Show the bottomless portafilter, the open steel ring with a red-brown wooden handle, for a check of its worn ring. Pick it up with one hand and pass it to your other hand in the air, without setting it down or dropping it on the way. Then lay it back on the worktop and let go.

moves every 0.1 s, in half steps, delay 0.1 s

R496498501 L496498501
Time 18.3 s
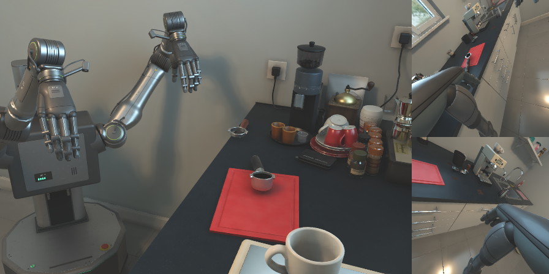C525 R410620491500600500541500409114t518487647i525624648m505625649r485625645l467623622e348629540 L477621625500600500459500591114t518513647i525376648m505376649r485375645l467377622e453618714

R496492501e501494502 L496492501
R496480501e501480502 L496478501e503480497
R497460503e501462504 L498460501e501462498
R497446503e500444508 L499444502e499448496
R497438503e500436508 L499438502e499442496
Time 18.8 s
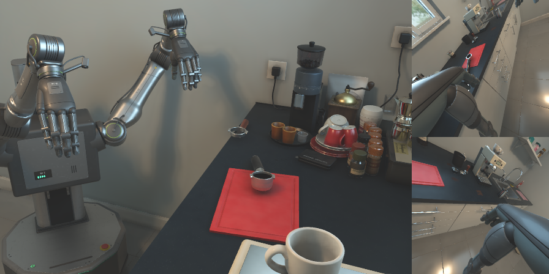C525 R410617491500600500541500409114t518487647i525624648m505625649r485625645l467623622e348626540 L477617625500600500458500591114t518513647i525376648m505376649r485375645l467377622e453615714

R496444501e502446499 L496444501e506446498
R496460501e503464495 L496460501e508462500
hold
R498494501
hold
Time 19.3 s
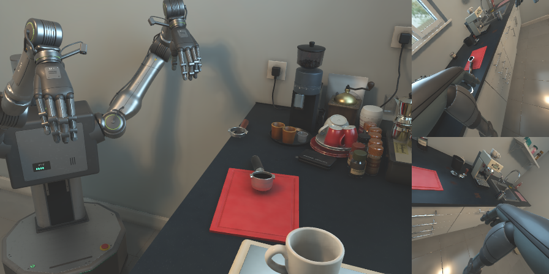C525 R410608490500600500541500409114t518487647i525624648m505625649r485625645l467623622e348617540 L477608625500600500459500591114t518513647i525376648m505376649r485375645l467377622e453606714

hold
hold
hold
L522500496501490498500t500499500i500501500m500501500r500501500l500501501
L545504492501480498500t500496501i500505501m500505500r500505500l500503502
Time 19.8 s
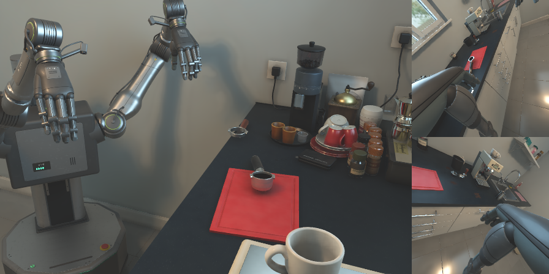C525 R410608490500600500541500409114t518487647i525624648m505625649r485625645l467623622e348617540 L477608625500600500458500591114t518513647i525376648m505376649r485375645l467377622e453606714

L575510486503468497500t500492501i500508501m500508500r500508500l500506503
L593518483503462497500t500490501i500509500m500510500r500510500l500508504
L607528482505456495500t500489500i500510500m500511500r500510500l500508504
L615536481505452495500t500489500i500510500m500511500r500511500l500507503
L619548480506450492500t500490500i500510500m500511500r500511500l500508503
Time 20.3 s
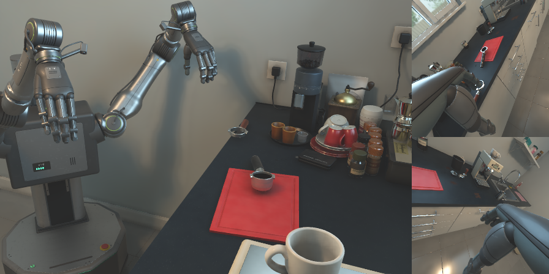C525 R410608490500600500541500409114t518487647i525624648m505625649r485625645l467623622e348617540 L494612622501600503438498578093t518499648i525389649m505389649r485388645l467388628e456604709

L621558480506450492500t500490500i500511500m500511500r500511500l500510502
L619570480506450492500t500489500i500511500m500511500r500511500l500510501
L617580479504452493500t500490500i500511500m500511500r500511500l500510500
L613588480504454493500t500491500i500511500m500511500r500511500l500509499
L607590482504456493500t500491500i500505500m500506500r500506500l500509500
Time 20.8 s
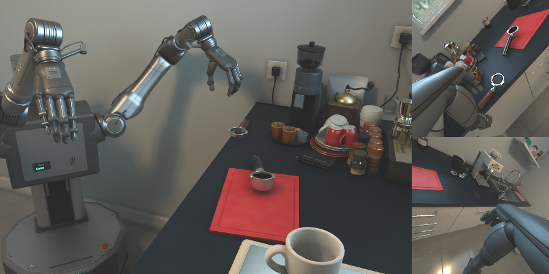C525 R410608490500600500541500409114t518487647i525624648m505625649r485625645l467623622e348617540 L519625618502600508415498552059t518484648i525407649m505406649r485406645l467404630e463605701

L595586485505462495500t500492500i500505500m500505500r500505500l500503500
L581578486505466495500t500497500i500504500m500504500r500504500l500503500
L565566489503472495500t500501500i500501500m500501500
L551552490501478496500t500494499i500504500m500502500
L532532496501486496500t500498500i500501500
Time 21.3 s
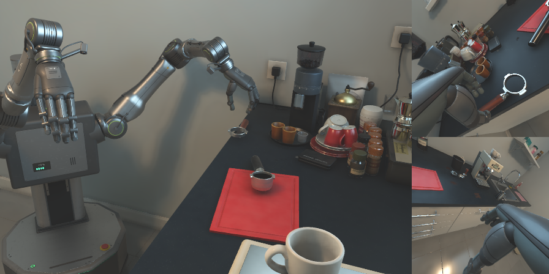C525 R410608490500600500541500409114t518487647i525624648m505625649r485625645l467623622e348617540 L538643615502599512404499528045t518476648i525413649m505413649r485414645l468411630e470607690

Lt500496499i500503499
Lt500501500i500499500
hold
L496498501
hold
hold
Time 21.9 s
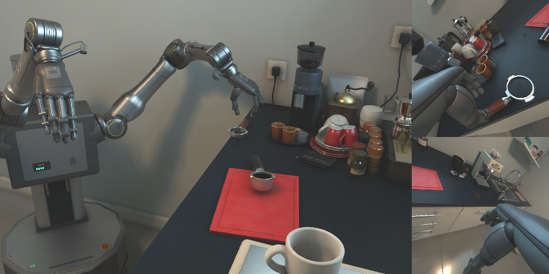C525 R410608490500600500541500409114t518487647i525624648m505625649r485625645l467623622e348617540 L541645614503599512403500525042t518474648i525414649m505415649r485414645l468411630e471607689

hold
L495496503
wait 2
L496496501
L496496501
hold
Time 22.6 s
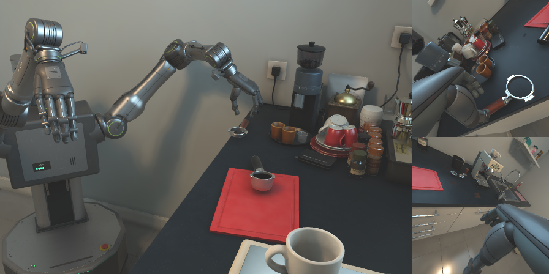C525 R410608490500600500541500409114t518487647i525624648m505625649r485625645l467623622e348617540 L540645614503599512403500525042t518474648i525414649m505415649r485414645l468411630e471607689

hold
L495516503500502500500
L493536504500504500500
L493554504500506500500
L495558503500506500500
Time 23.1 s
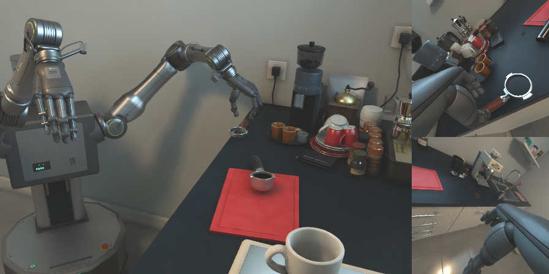C525 R410608490500600500541500409114t518487647i525624648m505625649r485625645l467623622e348617540 L540648615503599512403500526042t518474648i525414649m505415649r485414645l468411630e472609691

L495552503
L495544505t500499500i500502500m500502500r500502500l500502500
L497536505t500498500m500501500l500503500
L497530505t500491499i500506499m500502500r500502500
L497518505t500499500i500501500
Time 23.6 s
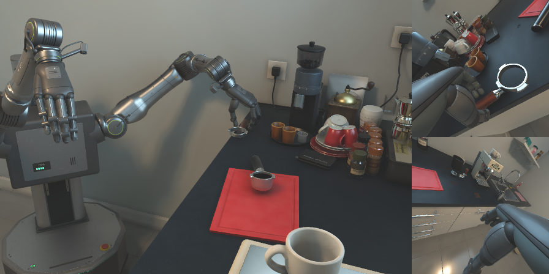C525 R410608490500600500541500409114t518487647i525624648m505625649r485625645l467623622e348617540 L540658615504599512404500528039t518472648i525416649m505416649r485416645l468413630e481621696

Lt500495499i500503499m500502499
Lt500503501i500498500m500501500
L497498503t500501500i500501500m500501500r500502500l500501500
Lt500498501i500503501m500504501r500505500l500505500
Lt500496500r500505500
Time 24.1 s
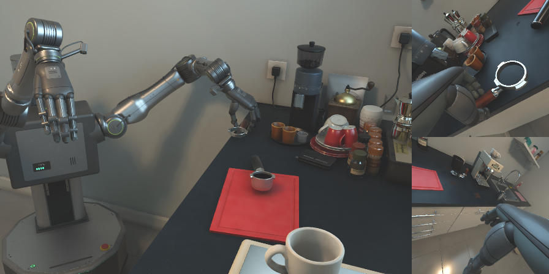C525 R410608490500600500541500409114t518487647i525624648m505625649r485625645l467623622e348617540 L540660615503599512404500528034t518470648i525418649m505418649r485417645l468414630e483625696

Li500505500m500505500r500505500l500505500
Lt500496500i500506500m500506500r500505500l500505500
Lt500496500i500506500m500506500r500505500l500505500
Lt500501500i500506500m500506500r500505500l500505500
Lt501486496i500507497m500503498r500505500l500505500
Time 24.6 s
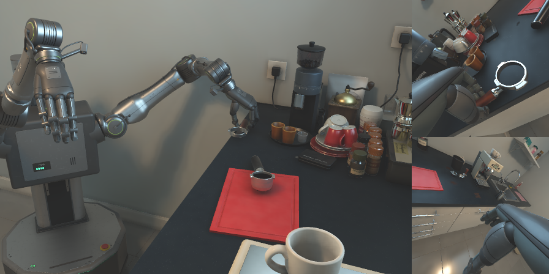C525 R410608490500600500541500409114t518487647i525624648m505625649r485625645l467623622e348617540 L540660615503599512404500528023t518466648i525425650m505425650r485425645l468423630e483625696

Lt503469489i499514494m500506496
Lt504457481i499519492m500508495r500505498
Lt504460482i499520492m500509496r501507498
Lt503461483i499523492m501511496l500502500
Li499524491r501506498
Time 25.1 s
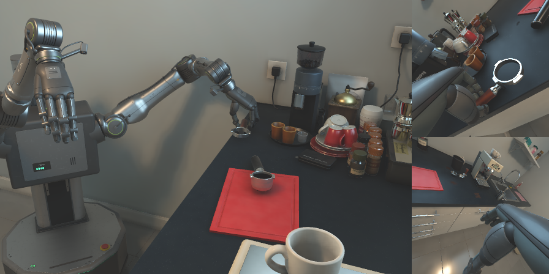C525 R410608490500600500541500409114t518487647i525624648m505625649r485625645l467623622e348617540 L540660615503599512404500528019t520462647i525425649m504426649r485428645l468427630e483625696

Lr500506498
hold
hold
R502504501494494500500t500503501i500497501m500497500r500497500l500498501 L497484503
R511508501486488502500t500507501i500493501m500493500r500493500l500495503 L497470503498502499500t501463483r501506498
R519514503478482502500t500510501i500490501m500490500r500490500l500493504 L498452501493504498500
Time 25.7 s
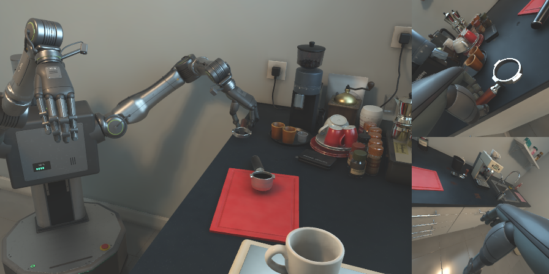C525 R411609490500600497544498410113t518490648i525620650m505622649r485622645l467621624e349619538 L540659616503599512404500528019t521462647i524425650m505426649r485429645l468429630e482623696

R523516502472478503500t500511500i500490500m500489500r500489500l500494503 L499440498486508495500
R526518503470476504500t500510500i500491499m500489500r500490500l501493503 L501436498482514495500t499463483
R526520503468474504500t500510500i500490500m500489500r500490500l500495502 L501440496478518494500
R528520503468474504500i500498500m500498500r500495500l500495502 L502448485477524492500
R530522502466472505500t501521500i500491501m500494500r500496500l500497501 L500454471477532492500e565604487
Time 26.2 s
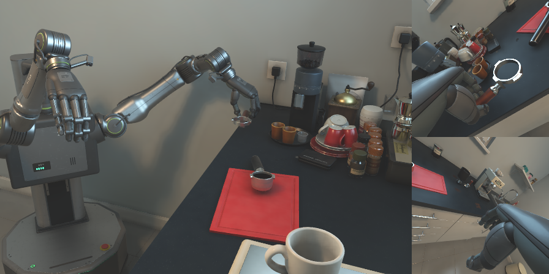C525 R416612490499598478557482420083t518505648i525606649m505606649r485607645l468609629e352630534 L541649614507600501407506536019t520462647i524425650m505426649r485429645l468429630e483626698

R527522501468474504500t500501500i500498500m500498500 L498462463481534491500e572608460
R523518500474478503500t500506500i500496500m500496500 L497470459488530493500e575614434
R517514502478482502500t499491499i500502499m500501500 L495480458492526494500t498463484i500525490e566596422
R515512502482484501500m500501500 L494482456496524493500e553576419
R515514502480482501500m500501500 L491484444498526492500e547568406
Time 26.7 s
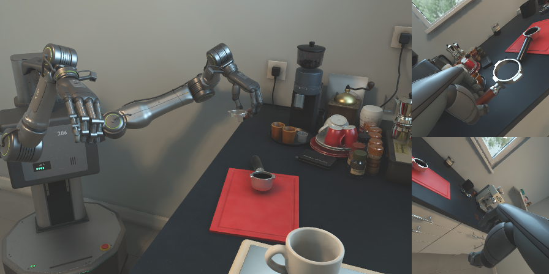C525 R422616489502591459570469435074t518511648i525602649m505604649r485605645l468607630e357643531 L541642606512599489417516553019t520462647i524425649m505426649r485429645l468429630e496646691

R521516501476480502500t500498500 L489482430500530492500
R525520501470476504500 L488482410502536491500
R529524498466474505500 L489478389503538489500
R529526500464472506500 L488474377504538491500
R529526500464470506500 L485470369502534493500
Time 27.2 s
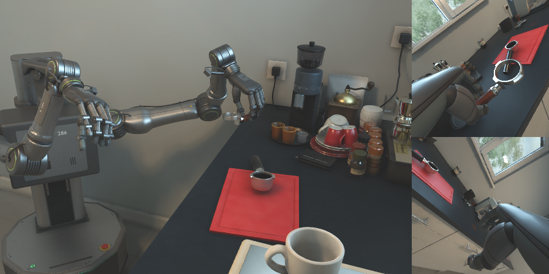C525 R428619488507581442579460454078t517508648i525603649m505604649r485605645l468607630e359655530 L540639589515598487432520571019t520463647i524425649m505426649r485429645l468429630e505659667

R529526500464470504500 L483468368501530496500
R529526500464470504500 L481468368499524498500t497463484
R529526499464470504500 L479470369498518501500
R531526498462470504500 L475472368499512502500
R528526497462470504500 L471474369499506504500
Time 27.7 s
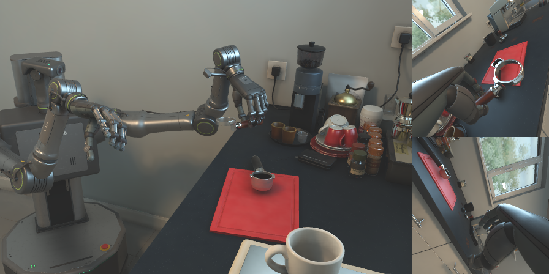C525 R435624487519565426588455483078t518508648i525603649m505604649r485604645l468607630e361671530 L537634562514598485447520583020t519463647i524425649m505426649r485428645l468429630e503660631

R531526498462468504500 L463478371499504504500
R529526499464468504500 L455484373499500504500
R528526497464470504500 L448488375499498504500
R528526497464470504500 L440494377502496506500
R529528494464470506500 L435500381503494505500
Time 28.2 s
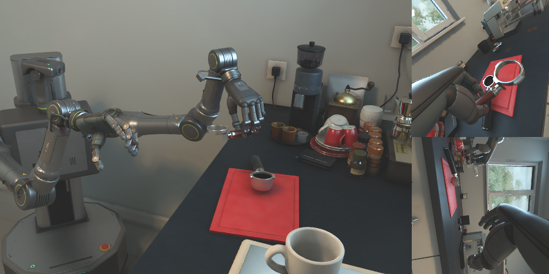C525 R442629485535544417589458515078t518508648i525603649m505604649r485604645l468607630e361685530 L529631535509598485449517584020t519463647i524425649m505426649r485428645l468429630e492653605

R529528494464470504500 L428508385505494505500
R529526494464470504500 L422514388507492502500
R529526494462470504500 L417520394507490502500
R529526494462468504500 L412524397509490502500t497463484i500524491r501507497
R528526495464468504500 L408530405511490501500
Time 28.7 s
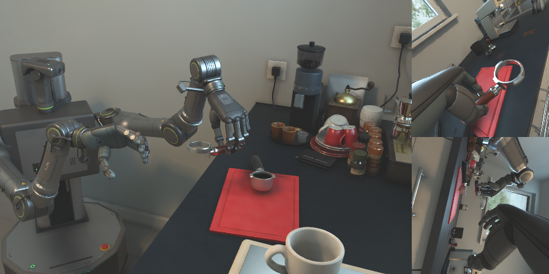C525 R451635484553521418584470546078t518508648i525603649m505604649r485604645l468607630e358697529 L513634510507599492443511582020t519463647i525426649m505426649r485428645l468429630e474650582

R527526493464470504500 L405532410510490499500
R527524493466472505500 L408536419510490497500
R525522491468474504500 L417536431508490498500i498522491r501507497
R521518492474476503500 L427534443508492498500
R515512496478480502500 L439528457506494498500
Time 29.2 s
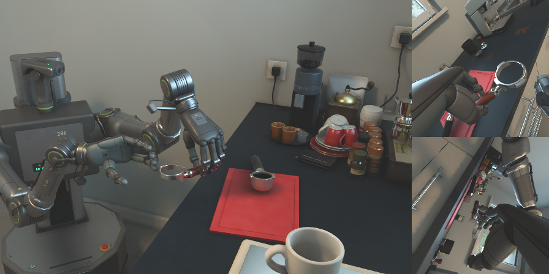C525 R457639483567506426574485565078t518508648i525603649m505604649r485604645l468607630e355700527 L497642494508600499438506578020t518463647i526426649m505426649r485427644l468429630e461651571

R512508497484486500500 L452520467504496499500
R506504500490492501500 L471510483
hold
L494498500
hold
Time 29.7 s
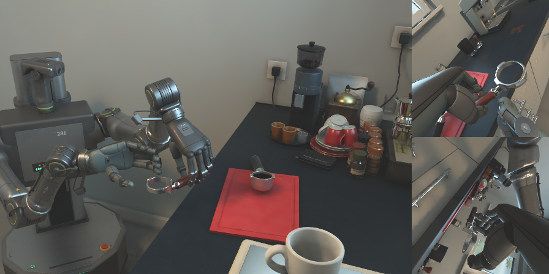C525 R460641482572500431569492572078t518508648i525603649m505604649r485604645l468607630e354700526 L490645489509600502436504577020t518463647i525426649m505426649r485427644l468429630e454652566

R496496501
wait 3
R495496503
R495494503
hold
hold
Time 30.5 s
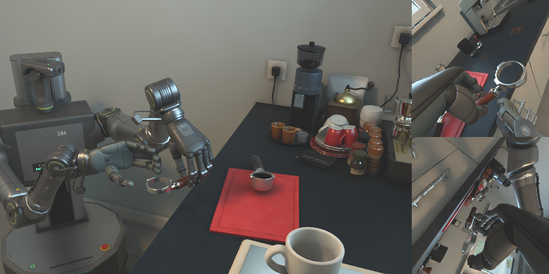C525 R459640482572500431569492572078t518508648i525603649m505604649r485604645l468607630e354700526 L490645489509600502436504577020t518463647i525426649m505426649r485427644l468429630e454652566

Lt499462484r501506498
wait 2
R509498495498504501500
R531500485498510499500
R547500475497512497500
R551500468497512497500
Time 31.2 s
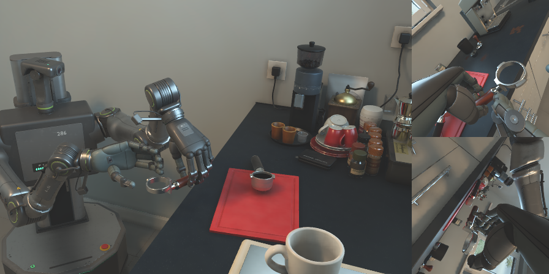C525 R462640481570499429571493570078t518508648i525603649m505604649r485604645l468607630e355699526 L490645489509600502436504577020t518463648i525426649m505426649r486427644l468429630e454653566

R544500465
R533498468
R521498478
hold
hold
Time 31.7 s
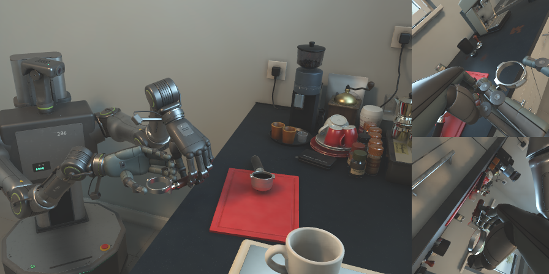C525 R470640474567498426574492567078t518508648i525603649m505604649r485604645l468607630e358692528 L490646489509600502436504577020t518463648i525426649m505426649r486427644l468429630e454653566

R498496501
hold
hold
R495496503t500503500i500498500m500498500r500498500l500497500
Rt500506500i500497500m500499500r500495500l500495500
Rt501519499i500490500m500495499r500494500l500494500
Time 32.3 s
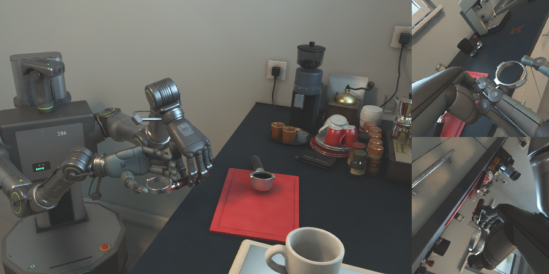C525 R470640474567498426574492567076t518509648i525602649m505603649r485603645l468604630e358691528 L490645489509600502436504577020t518463648i525426649m505426649r486427644l468429630e454652566

Rt500502500i500497500m500497500r500498500l500499500
Rt500498500i500496500m500495500r500497500l500497500
R497498505i500499500m500493500r500495500l500494500
Rm500490500r500491500l500490500
Ri500501500m500490500r500490500l500495500
